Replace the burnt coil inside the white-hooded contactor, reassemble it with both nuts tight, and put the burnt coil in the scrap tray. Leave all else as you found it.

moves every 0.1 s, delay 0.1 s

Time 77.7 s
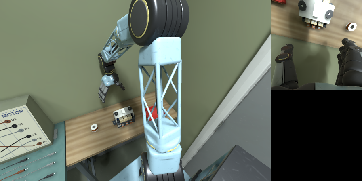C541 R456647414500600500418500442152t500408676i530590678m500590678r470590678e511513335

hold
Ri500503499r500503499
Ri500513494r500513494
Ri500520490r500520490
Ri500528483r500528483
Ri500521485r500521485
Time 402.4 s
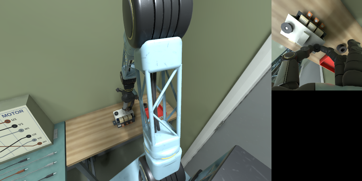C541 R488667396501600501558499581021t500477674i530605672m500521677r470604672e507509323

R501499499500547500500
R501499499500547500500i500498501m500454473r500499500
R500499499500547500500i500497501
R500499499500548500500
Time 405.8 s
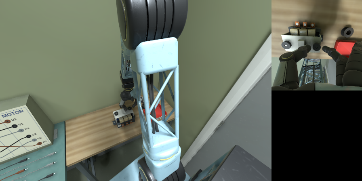C541 R488665396501600501587498549038t500469676i530621661m500529678r470622659e504509321

R500501500500454500500i500503497r500501499
R500502500500454500500i500504496
R500503500500454500500i500502498
R501502500500454500500
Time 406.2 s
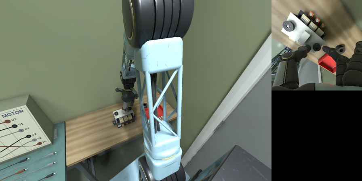C541 R488666396501600501540498592038t500468676i530623658m500530678r470624657e507509322

R500502499500454500500
R500502500500454500500
R500501500500454500500
R501500500500454500500
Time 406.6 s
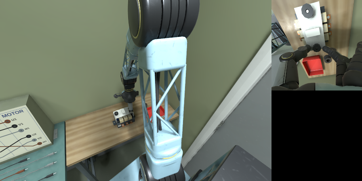C541 R488667396500600501476498597038t500468676i530625656m500530678r470624657e510509324

R501500500500454500500
R500500500500455500500
R500500500500459500500e511501504
R500500500500465500500
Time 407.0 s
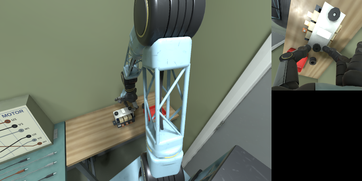C541 R488667396499600501423498564038t500468676i530625656m500530678r470624657e513509325

R501500500500475500500
R500500500500484500500
R499500500500493500500
R500500500500498500500
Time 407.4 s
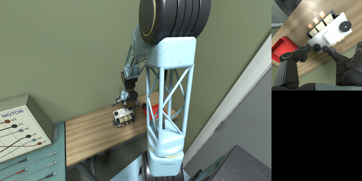C541 R488667396498600500405498530038t500468676i530625656m500530678r470624657e516509326

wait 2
Rt500503500m500498500
R501499500501501500500t500505500m500496500
hold
R500500500500501500500t500505500m500496500
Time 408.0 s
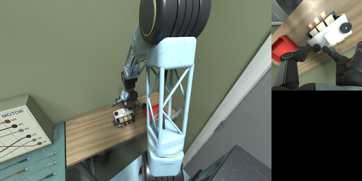C541 R488667396498600500404498528034t500471676i530625656m500528678r470624657e516509326

Rt500505500m500496500
R500500501500503500500m500496500
R500499500500514500500t500501500m500499500
R500500500500527500500t500514495i500496503m500479492r500497503
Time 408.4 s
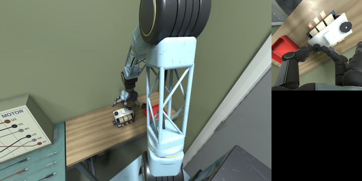C541 R488667396498600501405498530026t500475676i530625656m500524678r470624657e516509326

R500500500500538500500t500527488i500493506m500460480r500494505
R500500500500543500500t500533483i500493506m500453472r500493506
R500500500500545500500t500530485i500492506m500456475r500492506
R500499500500546501500t500529486i500492506m500457477r500492506
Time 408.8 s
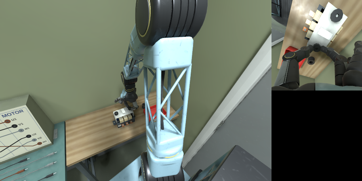C541 R488667396499600501429498570021t500477675i530619661m500521677r470619661e513509325

R500499500500546501500t500527488i500492506m500460479r500492506
R500499500500546500500i500492505r500492505
R500499500500546500500t500526488i500492505m500461480r500492505
R500499500500546500500t500526489i500492505m500462481r500492505
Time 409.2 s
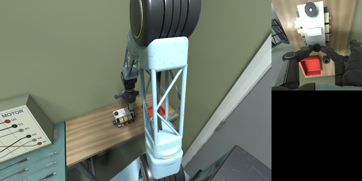C541 R488667396499600502485498599021t500477675i530610668m500521677r470610668e510509324

R500499501500546500500i500492505r500492505
R500500501500546500500t500525489i500492504r500492504
R500499500500546500500
R500499500500546500500m500464482r500496502
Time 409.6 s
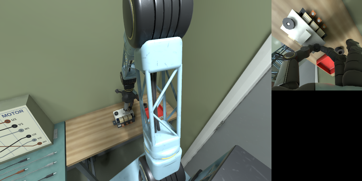C541 R488667396501600501547498588021t500477675i530600674m500521677r470600674e506509323

R500500500500547500500t500525489i500497501r500497501
R500499501500548500500m500465483r500497501
R501499501500548500500t500524490
R501500501500548500500
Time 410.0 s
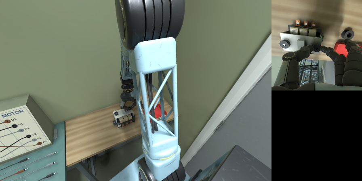C541 R488667396502600501591498541021t500477675i530595676m500521677r470595676e503509322

R501499500501548500500e495500499
R501499500501548500500
R501500500500549501500
R501500501500549501500m500466484
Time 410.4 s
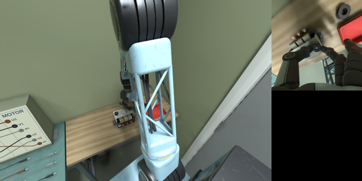C541 R488667396502600500597498475021t500477675i530595676m500521677r470594676e500510322

R501499501500549500500
R501499500500544500500t500523490m500467484
R501500500500537500500
R501499500500525500500m500468485
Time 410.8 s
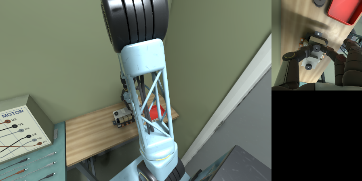C541 R488667396501600499561498421021t500477675i530595676m500521677r470594676e496510321

R501499500500515500500
R501500500500507500500
R501499500500503500500
hold
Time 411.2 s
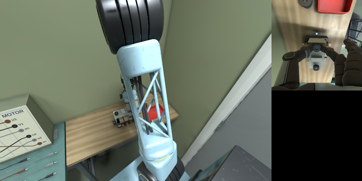C541 R488667396501600499538499408021t500477675i530595676m500521677r470594676e494511321

hold
Rt500518493m500474489
R501500500500499500500t500507498m500490497
Rt500499500m500500501
R501499500500498500500m500501500
R501499500500494500500
R500499500500487500500t500500499m500500499
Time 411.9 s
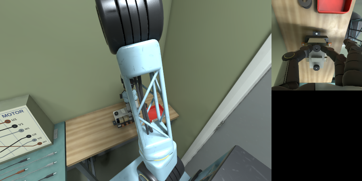C541 R488667396501600498538498408025t500475676i530595676m500523678r470594676e494511321

R500499500500473500500t500498499m500502499
R500499500500460500500t500494500i500508496m500506500r500509496
R500498500500452500500t500493500i500516491m500507500r500519490
R499498500500450499500i500517491m500504501r500520489
